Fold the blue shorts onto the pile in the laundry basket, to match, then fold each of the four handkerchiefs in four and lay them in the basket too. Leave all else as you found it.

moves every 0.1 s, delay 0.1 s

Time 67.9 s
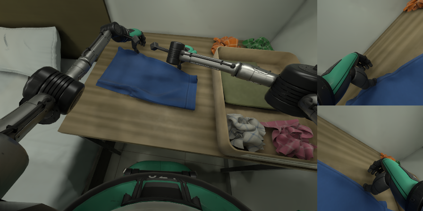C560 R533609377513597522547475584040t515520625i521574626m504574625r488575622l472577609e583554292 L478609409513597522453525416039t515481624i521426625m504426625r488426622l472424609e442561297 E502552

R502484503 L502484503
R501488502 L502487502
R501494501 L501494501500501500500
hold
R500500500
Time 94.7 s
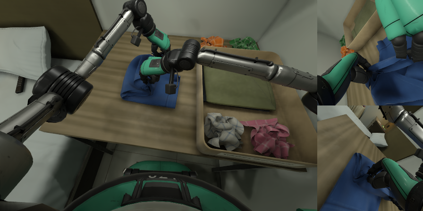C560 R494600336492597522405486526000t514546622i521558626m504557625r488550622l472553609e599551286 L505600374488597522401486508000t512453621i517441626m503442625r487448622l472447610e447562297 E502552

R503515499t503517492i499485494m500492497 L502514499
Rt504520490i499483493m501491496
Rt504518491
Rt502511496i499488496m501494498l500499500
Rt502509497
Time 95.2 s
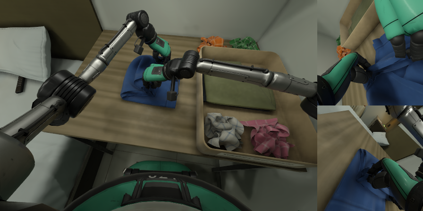C560 R495607336492597522405486527000t515546622i521558626m504557625r488550622l472553609e599553285 L506607374488597522401486508000t512453621i517441626m503442625r487448622l472447610e448564296 E502552

Rt502508497i499489496m500495498 L501500500t507476487i502522491
R500500499t501503499i500492497m500497498r500502500l500503500 Lt506486494i502516494m501507497r500498500l500498500
Rt501495501i500497498m500499499r500506500l500506500 Lt504502501i502507498m501503499r500496500l500495500
Rt500491502i500499499m500500499r500507500 Lt503510504i502502500m501501500r500495500l500495500
Rt500488502i499502499m500503500r500508500l500507500 L500500500t503514504i502499500m501499500r500493500l500494500
Rt500490502m500504500l500505500 Lt502513503i502498500m500498500l501495500
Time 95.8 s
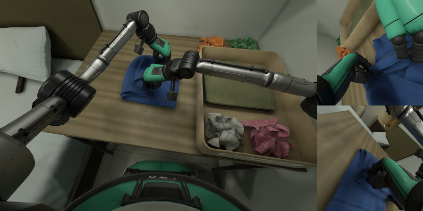C560 R495607336492597522405486527001t515541623i521557625m504556625r488555622l472557609e599553285 L506607374488597522401486508000t514457622i520442626m504442625r487445622l472443610e448564296 E502552

Rt500495501i500503500 Lt501508501i501498499
Rt500499500m500501500 Lt500501500l500498500
Rt500499499i500503500m500503500r500503500l500503500 L500500500t500500499i499497500m500497500r500497500l500497500
R500500500
hold
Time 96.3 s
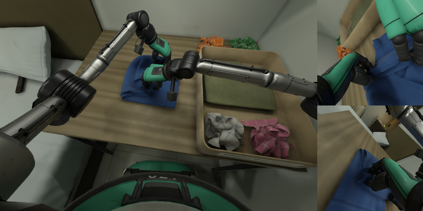C560 R495607336492597522405486527013t515533624i521560625m504560625r488561622l472562609e599553285 L506607374488597522401486508013t516468625i521440625m504440625r487439622l472437610e448564296 E502552

R499500499t500499500 Li500499500
Rt500497500i500503500m500503500r500503500l500503500 Lt499503500i500497500m500497500r500497500l500497500
L500500500
hold
Lt500501500
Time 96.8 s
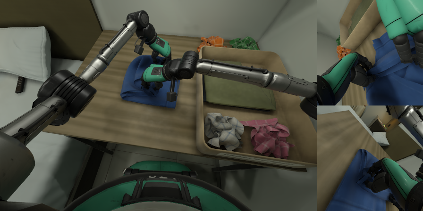C560 R495607335492597522405486527020t515530624i521564625m504564625r488565622l472566609e599553285 L506607374488597522401486508019t515470624i521436625m504436625r487435622l473433610e448564296 E502552

Rt501497500i500503500m500503500r500503500l500503500 Lt500503500i500497500m500497500r500497500l500497500
hold
L500500500
hold
Rt500497500i500503500m500503500r500503500l500503500 Lt500503500i500497500m500497500r500497500l500497500
R500500499
L500500500
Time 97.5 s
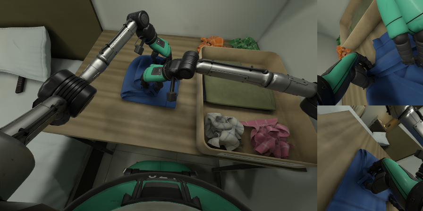C560 R495607335492597522405486527027t515526624i521568625m504568625r488569622l472570609e599553285 L506607374488597522401486508027t515474624i521432625m504432625r487431622l473429610e448564296 E502552

hold
R500500500t500496500i500503500m500503500r500503500l500503500 Lt500503500i500497500m500497500r500498500l500497500
hold
Rm500502500r500502500 Lr500498500
R500500499 L500500500
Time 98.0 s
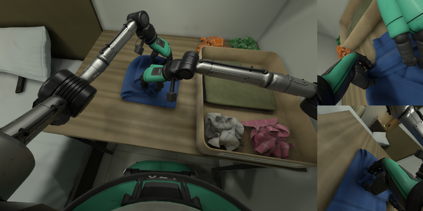C560 R495607335492597522405486527037t515521624i521573625m504573625r488574622l472575609e599553285 L506607374488597522401486508036t514478624i521428625m504427626r487427622l472425610e448564296 E502552

R500500499500500498500l500501500 L500500500500500497500t501501500i500499500r500499500
R501500500498500493500 L501501500499500491500l500499500
R501501500497500488500i500501500m500501500r500501500 L501501499498500486500t500502500i500499500m500499500r500499500
R502501500496500486500 L501501499498500484500
R504501499496500488500 L503502498499499486500
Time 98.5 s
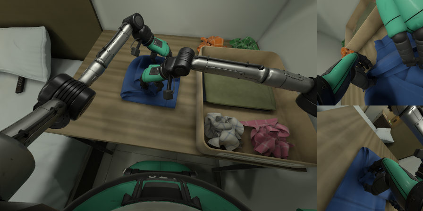C560 R496608335503598519404498527038t515520624i521573625m504574625r487574622l472576609e597551287 L507607374502598520400501508038t515480624i521426625m504426626r487426622l472424610e447566295 E502552

R510500497 L509501497500499492500
R516500495 L515500496
R519499495 L519499496
R518500495 L519499495
R517500496500500499500 L517499495
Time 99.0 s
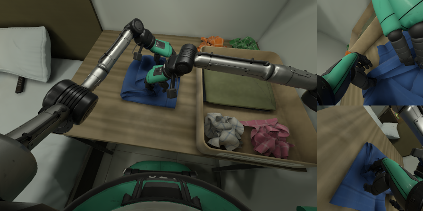C560 R503608333511598517404506527039t515520624i521574625m504574625r487575622l472576609e598549287 L514608372512597520401511508040t515481624i521426625m504426626r487426622l472424610e448569293 E502552

R516500496 L517500496
R517499496 L518500496
R515495495t500499500l501501500 L515494497l500499500
R509482495e510489496 L510482499
R503470496i500501500r500501500e506485500 L504471502i500499500m500499500r500499500
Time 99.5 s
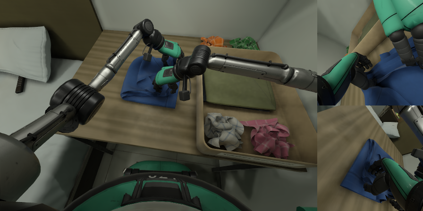C560 R511606331512598517404507527039t515520624i521574625m504574625r487575622l472576609e605548282 L522606371512597520401510508040t515481624i521426625m504426626r487426622l472423610e452569293 E502552

R501466497l500501500e505485500 L502466503
R500466497t500499500m500501500e504486500 L502466503t500501500
R501466497e503486501 L503466504
R501472497e503488501 L503471503
R500485498 L502484501
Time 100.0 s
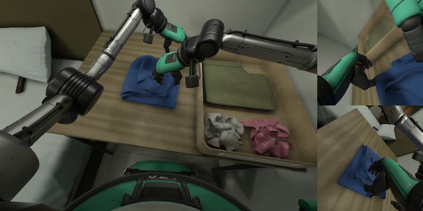C560 R512589329512598517404507527041t515519624i521575625m504575625r487576622l473577609e608540283 L524589372512597520401511508041t515481624i521425625m504425626r487425622l472423610e453562297 E502552

L500495500
R500499500
hold
R498500501500500501500 L494499500499498500500t500501500i500499500m500499500r500499500l500498500
R494500503499501502500 L477496501498492500500
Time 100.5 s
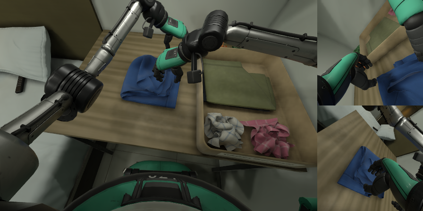C560 R512587329512598517404507527041t515519624i521575625m504575625r487576622l473577609e608538283 L524586372512597520401511508041t515482624i521425625m504425626r487425622l472423610e454561298 E502552

R490500505498501502500l500501500 L462493502498487500500t500502500i500498500m500498500r500498500l500498500
R488501506498501502500 L455493501497485500500
R488501506498501503500 L455493501497485500500t500502500i500498500m500498500r500498500l500498500
R489501506498501503500 L456493501497485500500i500498500
R489501506498501503500t500499500i500501500m500501500r500501500 L457492501497486500500t500502500i500498500m500498500r500498500l500498500e470503492
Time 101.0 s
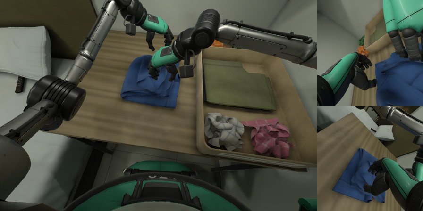C560 R507587332508599513404504528041t515519624i521575625m504575625r487576622l473578609e605540285 L503583373508598518402511483046t515484624i521423625m504422626r487422622l472420610e441566294 E502552

R489501506498501503500 L456493502497486500500i500498500
R489501506498501503500 L455493502497485500500t501502501i500498500m500498500r500497500l500498500
R489501506498501502500t500499501 L456493501496485500500
R489501506499501502500 L458493500497485501500t500502500i500498500m500498500l500498500
R488503509 L462496496497485501500
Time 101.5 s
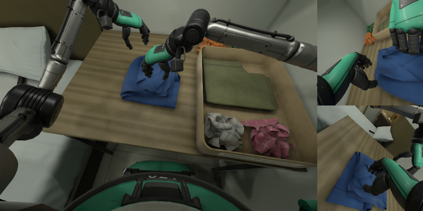C560 R501588335504600509405501530044t515517624i521576625m504576625r487576622l473578609e600541288 L480579374504599514410510457051t515486625i521420625m504420626r487419622l472418610e426568289 E502552

R487505510500500501500 L465499493497485500500t500502500i500498500m500498500r500499500l500498500
R487506510 L466500492497485500500
R487505511 L466500492497485500500t500502500r500498500
R487505511 L466499492497485500500i500499500
R487505511 L466500492497485500500i500499500m500499500r501498500l500499500
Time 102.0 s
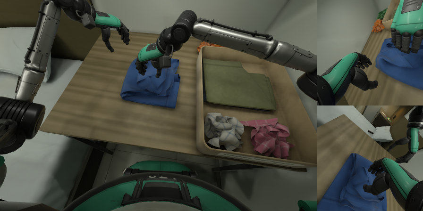C560 R494590340503600508405500530044t515517625i521576625m504576625r487576622l473578609e593543292 L461579370501600509426507434055t515489625i521418625m504418626r487418622l472415610e415570282 E502552

R487505511 L467500491497485500500
R487505511 L467500491497486500500t500501500i500498500m500498500r500498500l501498500
R487505510 L466499492497485500500r500499500
R487505511 L466499492498485500500t500502500i500498500m500498500r500499500
R487505511 L466500492498485500500r500499500
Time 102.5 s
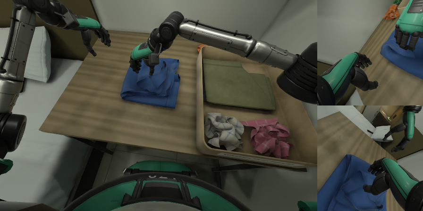C560 R487593346503600508405500530044t515517625i521576625m504576625r487576622l473578609e584545295 L443579365500600505447504415058t515490624i521416625m504416626r488416622l473413610e406570274 E502552

R487505511e483499505 L466500492497485499500t500502500i500499500m500498500r500498500l500499500
R487505511e483498505 L466499492497485499500i500499500
R489504509 L471499493497488500500r500499500
R494502504 L484500496498493501500
L496500499
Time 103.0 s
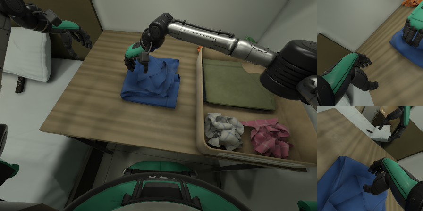C560 R481596351503600508405500530044t515517625i521576625m504576625r487576622l473578609e575545298 L427579361500600500469500405062t515492624i521415625m504414626r488414622l473412610e400569266 E502552

hold
R501500500
R500500500
hold
R499507499
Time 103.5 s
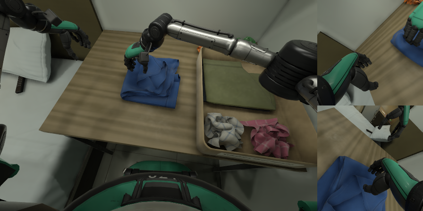C560 R480596352502600509405500530044t515517625i521576625m504576625r487576622l473578609e575545298 L426579361500600500470500405062t515492625i521415625m504414626r488414622l473412610e399569266 E502552

R500517497
R500523496
R500523496
R499518497
R500512499
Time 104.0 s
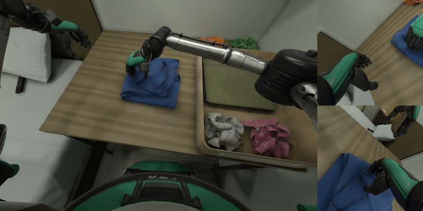C560 R480605350502600508405500530044t515517625i521576625m504576625r487576622l473578609e574549297 L426579361500600500470500405062t515492625i521415625m504414626r488414622l473412610e399569266 E502552

R500507500
R500506499
R500504499
hold
R500500500
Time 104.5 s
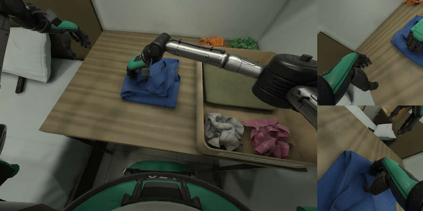C560 R480609350502600509405500530044t515517625i521576625m504576625r487576622l473578609e574551296 L426579361500600500470500405062t515492625i521415625m504414626r488414622l473412610e399569266 E502552

Rt500502499r500497500l500497500
Rt501509499i500497500m500498500r500495500l500495500
Rt501515497i500493499m500496499
Rt501518497i500491499m500495499r500497500l500497500
Rt501519495i500489498m501493498r500496500l500497500
Rt501511497i500493499m501494499r500496500l500496500
Rt500505499i500495500m500495500r500495500l500495500
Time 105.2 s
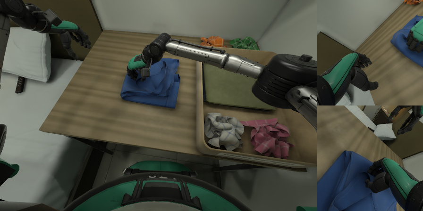C560 R480609350502600509405500530018t516536621i521567624m504571624r487571622l472573609e574551296 L426579361500600500470500405062t515492625i521415625m504414626r488414622l473412610e399569266 E502552

Rt500497502i500499501r500495500l500495500
Rt500497502m500498501r500496500l500496500
Rt500496502r500496500l500496500
Rt500500501i500498500m500497500r500496500l500496500
Rt500500501
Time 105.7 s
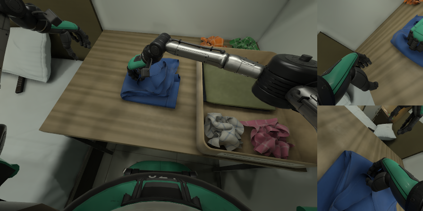C560 R480609350502600509405500530011t516538622i521563624m504566625r487564622l472566609e574551296 L426579361500600500470500405062t515492625i521415625m504414626r488414622l473412610e399569266 E502552

Rt500505498i500496499m500497499l500498500
Rt500509497i500495498m500496499r500498500l500498500
Rt501514495i500492498m500495499r500498500l500498500
Rt502515494i500492498m500495499
Rt503519490i499488496m500494498r500498500l500499500
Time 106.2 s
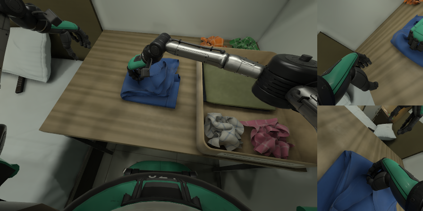C560 R480609350502600509405500530000t516544620i521558623m504560624r487560622l472562609e574551296 L426579361500600500470500405062t515492625i521415625m504414626r488414622l473412610e399569266 E502552

Ri499487495m500494498r500497500l500498500
Rt503519489i499485494m500494498
Rt503520489i499484494l500498500
Rt503520489m501494498r500498500l500498500
Rt503521489i499483494m501494498l500498500
Ri500482493m501493498l500498500
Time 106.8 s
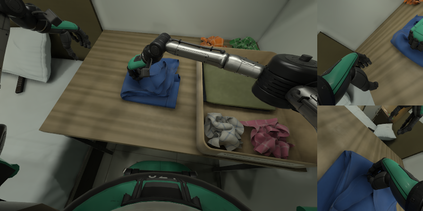C560 R480609350502600509405500530000t515548619i520558624m504556623r487556622l472558609e574551296 L426579361500600500470500405062t515492625i521415625m504414626r488414622l473412610e399569266 E502552

Rt504522488r500498500l500498500
R501498500i498481492m500492497l501498500
R502495500t503522488r500498499
R504491500
R504489500r500499500l500499500
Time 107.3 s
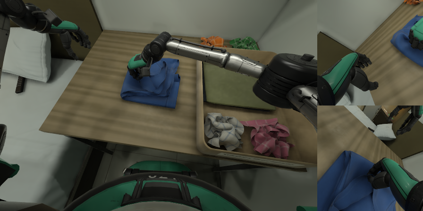C560 R481608350502600509405500530000t514549620i518558625m504555624r487553622l473556609e574551296 L426579361500600500470500405062t515492625i521415625m504414626r488414622l473412610e399569266 E502552

R505489501t506523487i503480492m501493497
R505490501r500499500l500499500
R504492500
R502495500m500492497r500499500l500499500
Rt503522487r500499500l500499500
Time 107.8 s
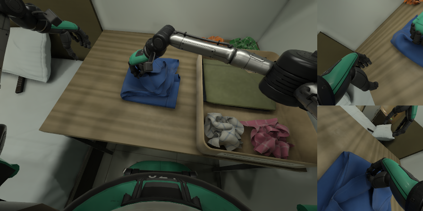C560 R483603350502600509405500530000t517551620i526556625m504555624r487552621l473554609e577549296 L426579361500600500470500405062t515492625i521415625m504414626r488414622l473412610e399569266 E502552

hold
Rm501491496r500499500l500499500
Ri493482492
hold
hold
Rt506522487i502479491r500499500
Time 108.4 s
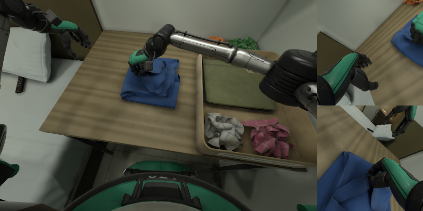C560 R483603351502600509405500530000t513552619i518557625m503555625r487551622l472553609e577549296 L426579361500600500470500405062t515492625i521415625m504414626r488414622l473412610e399569266 E502552

Rl500499500
hold
hold
Rm502490495
R504497501
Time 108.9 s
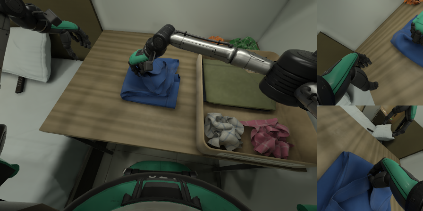C560 R483603350502600509405500530000t513551619i517559626m503555625r487550622l472552609e577549296 L426579361500600500470500405062t515492625i521415625m504414626r488414622l473412610e399569266 E502552

R511491504500499502500
R518487506501499503500e516494497
R520487507501498503500
R520487507501498503500
R519487506500499503500
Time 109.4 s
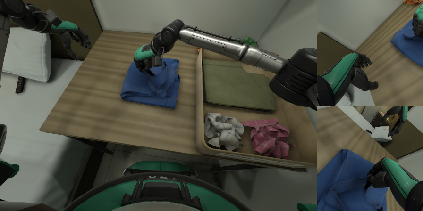C560 R489599353499600510404496528000t513551619i517559626m503555626r487550622l472552609e582548295 L426579361500600500470500405062t515492625i521415625m504414626r488414622l473412610e399569266 E502552

R520491506501499503500
R521499505501499503500
R522505504501500503500
R522507504500500503500
R521507504500500503500
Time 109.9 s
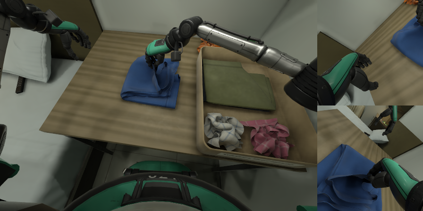C560 R500596356493599511404490527000t513551619i517559626m503555626r487550622l472552609e591549291 L426579361500600500470500405062t515492625i521415625m504414626r488414622l473412610e399569266 E502552

R521507504501500503500
R520509503501500502500
R516513502501500502500
R513516502501500502500
R513517502500500502500e506506494
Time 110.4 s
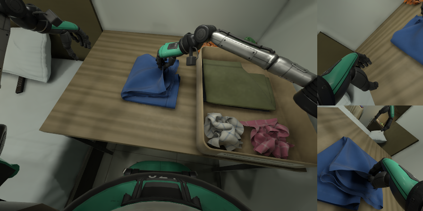C560 R510601358488599513405485526000t513551619i517558626m503555626r487550622l472552609e597553287 L426579361500600500470500405062t515492625i521415625m504414626r488414622l473412610e399569266 E502552

R510512501500500502500
R505506500
hold
hold
hold
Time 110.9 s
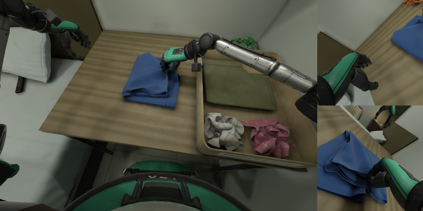C560 R513606359486598513405483526000t513551619i517558626m503555626r487550622l472552609e598554285 L426579361500600500470500405062t515492625i521415625m504414626r488414622l473412610e399569266 E502552

R501500503500500499500
R501500506500500498500
R501501507499500498500
R500501506499500498500
R501500504t505514493i503481493m502493496r500502500l500502500
R501499502t503498501i503490497m501498498r500505500l500505500
